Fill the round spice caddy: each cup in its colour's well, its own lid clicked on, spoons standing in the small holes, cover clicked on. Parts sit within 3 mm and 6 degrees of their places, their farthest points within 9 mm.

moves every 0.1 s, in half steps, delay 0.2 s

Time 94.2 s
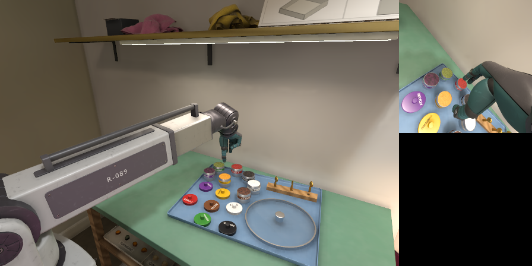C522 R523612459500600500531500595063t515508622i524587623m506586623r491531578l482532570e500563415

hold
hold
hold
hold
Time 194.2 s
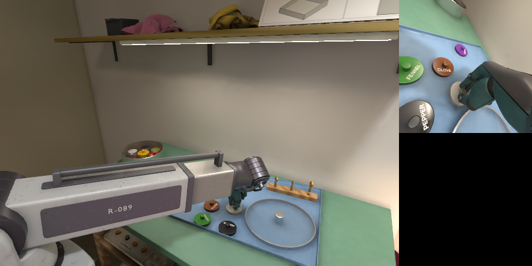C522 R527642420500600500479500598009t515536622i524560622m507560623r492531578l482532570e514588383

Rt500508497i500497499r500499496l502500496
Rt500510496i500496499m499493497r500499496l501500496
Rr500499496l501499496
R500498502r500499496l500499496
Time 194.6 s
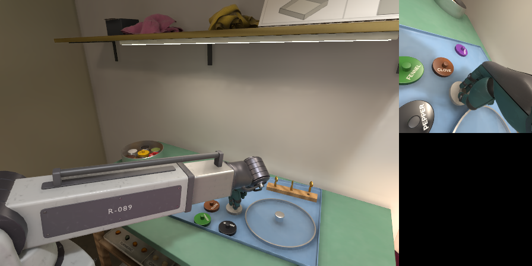C522 R527642420500600500479500598007t516537622i523560622m506559623r492530574l483531565e514588383

R500482502r500499496
R495458505r500499496l500500498
R475432524r500499496l501501498
R449420546
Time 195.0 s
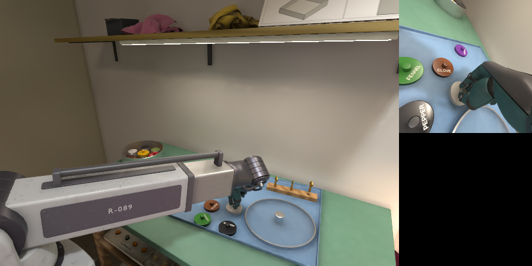C522 R527641420500600500479500598006t516538621i524559622m506558623r492529569l483530560e514587383

R423430570r500500497l500501499
R406454583t500511496i499496499m500493497r500500497
R397474591t500512496i499495499m500492497
R394486595t500514495i499494499m500491496r500501498
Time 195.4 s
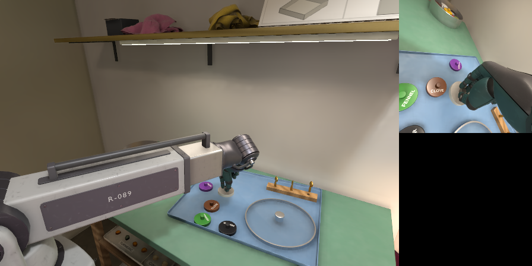C522 R517626428500600500479500598006t516538621i524559622m506558623r492528566l484531557e506575390

R392494597r500501498
R393498597
R393498597t500512495i499496499m500492496
R393498597t499511496i499497499m500493497
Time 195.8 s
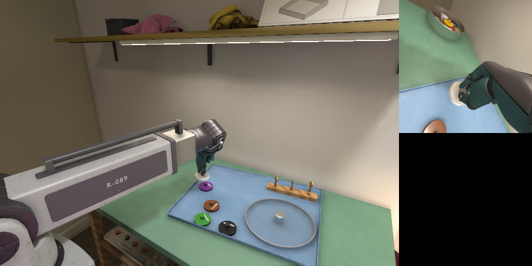C522 R496622447500600499479501598005t516538622i524558622m506558623r492529564l483531557e487571405

R392498597t499510496i499498499
R393498597t499509496
R394498595
R394498595t500511496i499497499
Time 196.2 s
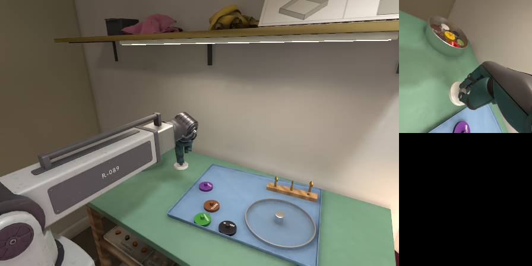C522 R476621465501600499479501598005t515538622i524558622m506558623r492529564l483531557e469571421

R393496597t500513495i499496499m500491496
R393496597i499495499
R393498597t500513495
R394498595
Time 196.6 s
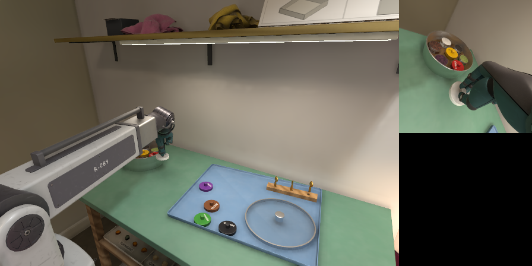C522 R454621484501600499479501598006t515538622i523559622m506559623r492529564l483531557e451570438

R393498597
R396498595
R396502595
R401508588
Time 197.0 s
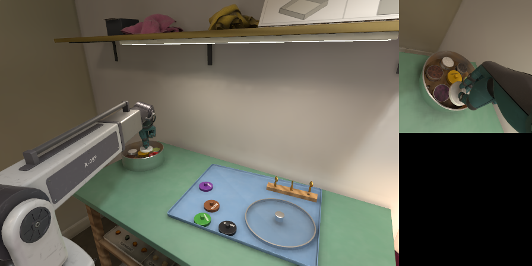C522 R429620506501600499479501598005t515538622i523558622m507558623r492529564l483531557e433569456

R427518566
R456526543
R482520519
R497510508t499509497i500498500m499493497
